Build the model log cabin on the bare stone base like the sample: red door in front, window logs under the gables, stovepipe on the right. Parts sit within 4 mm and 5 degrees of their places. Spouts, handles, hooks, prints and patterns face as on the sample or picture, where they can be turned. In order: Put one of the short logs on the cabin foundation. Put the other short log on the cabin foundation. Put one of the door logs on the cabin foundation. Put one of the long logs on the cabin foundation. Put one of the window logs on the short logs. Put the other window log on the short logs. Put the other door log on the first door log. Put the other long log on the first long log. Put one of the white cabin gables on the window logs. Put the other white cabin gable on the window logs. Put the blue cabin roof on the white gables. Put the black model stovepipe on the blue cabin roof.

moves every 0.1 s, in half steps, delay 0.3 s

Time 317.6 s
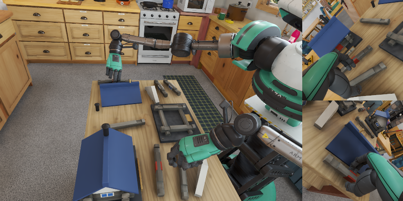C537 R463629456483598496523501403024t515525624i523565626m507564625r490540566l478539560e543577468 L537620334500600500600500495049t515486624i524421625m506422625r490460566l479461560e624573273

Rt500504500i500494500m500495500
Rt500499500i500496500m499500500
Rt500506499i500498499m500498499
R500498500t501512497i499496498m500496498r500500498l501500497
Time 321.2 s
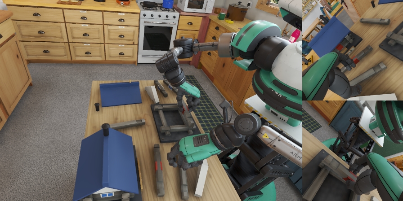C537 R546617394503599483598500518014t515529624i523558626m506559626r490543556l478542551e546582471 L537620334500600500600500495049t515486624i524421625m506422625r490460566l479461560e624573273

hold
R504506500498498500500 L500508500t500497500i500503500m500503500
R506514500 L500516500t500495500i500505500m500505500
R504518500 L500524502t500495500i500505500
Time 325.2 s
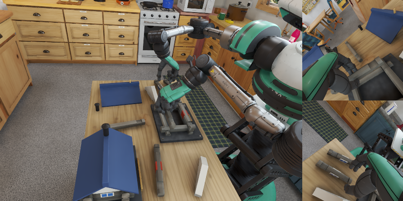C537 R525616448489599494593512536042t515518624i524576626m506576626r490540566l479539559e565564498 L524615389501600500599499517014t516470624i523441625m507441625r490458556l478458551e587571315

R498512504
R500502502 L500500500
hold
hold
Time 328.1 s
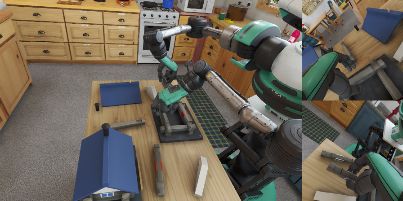C537 R526610439485599499598515510014t515530624i524558626m506559626r490541559l479540553e561561495 L524616390498600500599502516046t515484624i524423625m507423625r490459562l478460556e587571315

R509492443497538488500r500501499l500501499 L521442419500504498500r500500502e534472431
R509496445497538488500 L523444416500506498500r500500502e540478431
R509498445495538488500 L523446416l501501501e544482433
R511500445495538492500r499501499 L521448415498504498500
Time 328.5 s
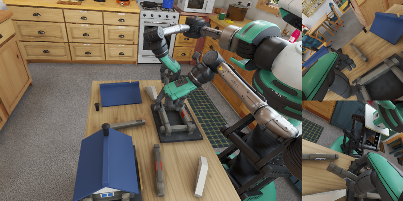C537 R528606427491600502598509482014t515529624i524558626m506559626r490541557l478541551e557562491 L527602376498600500599502513046t515484624i524422625m507422625r490460564l478460559e592566301

R511500445496538496500 L521448415498504498500
R510498447498538498500 L523450416500506498500
R511498445498538500500 L523452418
R513498445500536502500 L520462423498504500500
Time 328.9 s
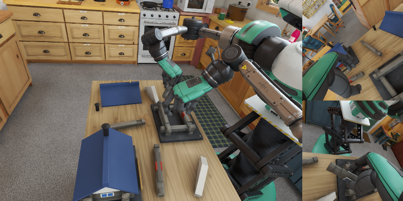C537 R531606415499600501589501455014t515529624i524558626m506559626r490542556l478542551e555563489 L531591358499600500599501510046t515484624i524422625m507422625r490460566l479461560e602563288

R513500445500536502500 L518472431498504500500e547488464
R511500445498538502500 L513488445
R511500445498538500500e495494494 L509500461500502498500
R511498445498538500500 L506506480
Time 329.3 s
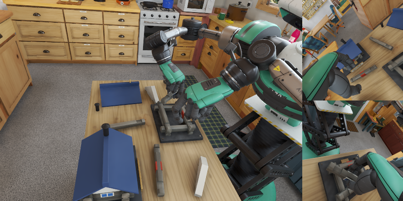C537 R533606402500600501572501430014t515529624i524558626m506559626r490543556l478542551e554563488 L536582340499600500600501507046t515484624i524422625m507422625r490460566l479461560e613561278

R511498445500538502500
R510504447500538502500
R510508447500538500500
R512518447498536500500
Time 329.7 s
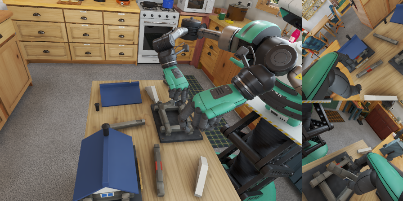C537 R535606391500600500553500415014t515529624i524558626m506559626r490543556l478542551e552563486 L537582334500600500600500506046t515484624i524422625m507422625r490460566l479461560e617561276

R512526449498534502500
R507530462498526502500
R504528478500516500500 L502500500
R503516492
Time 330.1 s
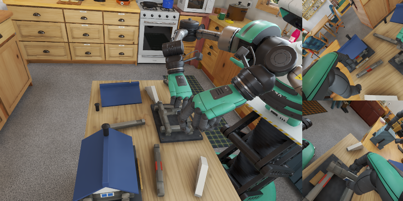C537 R537609380500600500528500404014t515529624i524558626m506559626r490543556l478542551e549564482 L537582334500600500600500506046t515484624i524422625m507422625r490460566l479461560e617561276

hold
hold
R500506502496504500500
R500514502494508496500
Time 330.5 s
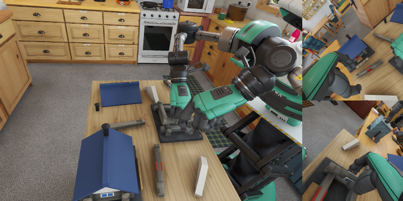C537 R538614375500600500519500402014t515529624i524558626m506559626r490543556l478542551e548565481 L537582334500600500600500506046t515484624i524422625m507422625r490460566l479461560e617561276

R502520502494508496500
R502520500
R500516500500500500500
R500510500
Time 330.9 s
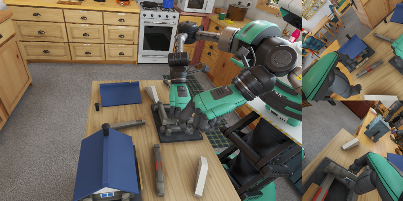C537 R538616376502600497514497401014t515529624i524558626m506559626r490543556l478542551e550566482 L537582334500600500600500506046t515484624i524422625m507422625r490460566l479461560e617561276

hold
hold
hold
R500502500t501508498i499495498m500496498 L490512501t500498500i500501500m500501500
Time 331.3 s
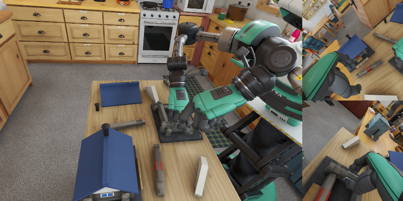C537 R538619375502600497514497401014t515529624i524558626m506559626r490543556l478542551e550567482 L537582334500600500600500506046t515484624i524422625m507422625r490460566l479461560e617561276

Rt500499500i500499500m500499500 L480526500t500493500i500503500m500503500r500500499l500500499
Ri500501500m500501500 L472544502t500498500i500501500m500501500r499500500
Rt500499500i500502500m500502500 L466558501t500493499i500504499m500504499r500500499
R500498502t500499500i500503500m500503500 L460572503t500503500i500501500m499500500r500500501
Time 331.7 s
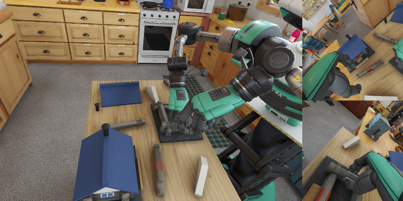C537 R538619375502600497514497401015t515528624i524558626m506559626r490543556l478542551e550567482 L535585334501600500600499506043t515482624i524423625m507423625r490460566l479461560e616562276

R500492502t500498500i500503500m500503500 L456584502i500499500
R500478500t500492500i500511500m500509500r500500503l500499503 L455590504i500498501m500498501l500500501e485532517
R500466502t500488500i500515500m500514500r500499504 L458590503
R499450516500506498500t501491500i500513499r500498507l501498506 L462580501
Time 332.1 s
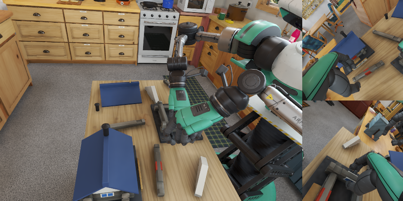C537 R538618376502600497514497401020t514527624i524561626m506562626r490543556l478542551e550567482 L527600335501600500600499505040t515480624i524425625m506425625r490460566l479461559e613569279

R499444534500514496500t501497500l501499503 L468570501
R497452558500526494500r500501503 L478554502
R493472580501534492500t500501500r500500502l500500502 L488540501
R493490590501538490500i500499500r500500502 L496522502
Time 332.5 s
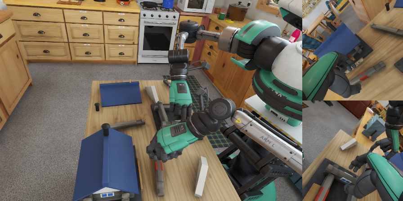C537 R538609379503600497510497401044t515517624i524576625m506576626r490541562l478540556e552564486 L519617335501600500600499505043t515482624i524424626m506424626r490460566l478461560e610575283

R494502592501538490500
R497508590501538490500r500500502l500500502
R497512590499536490500r500499501e596480552
R497512590497536490500l501500501e597486540
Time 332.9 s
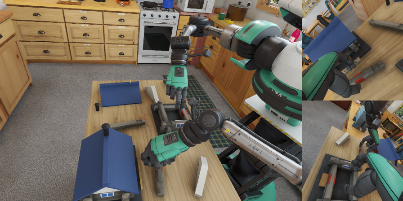C537 R537606397508600496483497401043t515517624i524576625m506576626r490541565l478540558e568559500 L517623336500600500600500505043t515482624i524424626m506424626r490460566l478461560e610578284

R499512590497538490500
R501512590499538492500
R503514591499538492500
R503514589497536492500
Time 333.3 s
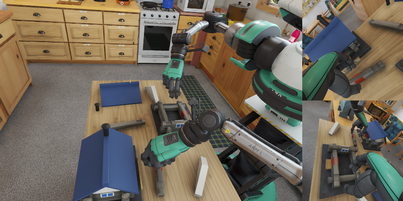C537 R536609416514599490457497410043t515517624i524575625m506576626r490540566l479540559e589555509 L517623336500600500600500505043t515482624i524424626m506424626r490460566l478461560e610578284

R505516589495536492500e592490502
R505516591495538492500e587494495
R507518589495538494500e583494491
R507522583495534494500
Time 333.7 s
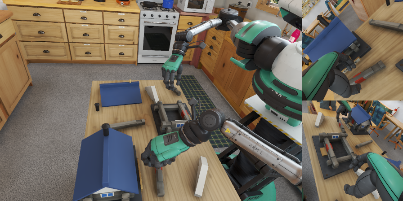C537 R537612434516597483434498425043t515517624i524575625m506576626r490540566l479540559e610552511 L518623336500600500600500505043t515482624i524424626m506424626r490460566l478461560e610578284

R508530575495530494500
R506534555496524496500
R503532534498514498500
R501520516500506500500
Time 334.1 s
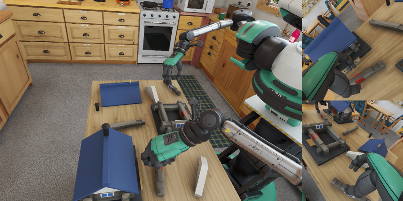C537 R538618453515595474416499446043t515517624i524575625m506576626r490540566l479540559e625551509 L518623336500600500600500505043t515482624i524424626m506424626r490460566l478461560e610578284

hold
hold
hold
hold
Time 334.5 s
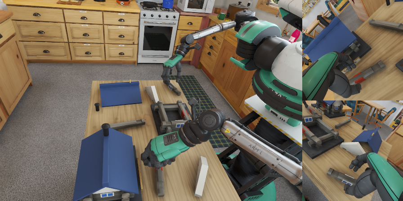C537 R538621456514595473413499450043t515517624i524575625m506576626r490540566l479540559e627551509 L518623336500600500600500505043t515482624i524424626m506424626r490460566l478461560e610578284

R500508500500500498500t500503500i500498500m500496499
R500518502t500505500i500495500m500494499
R500526502t500505500
R500528500t500505500i500496500m500496500
R500524500t500504500i500496500m500496500
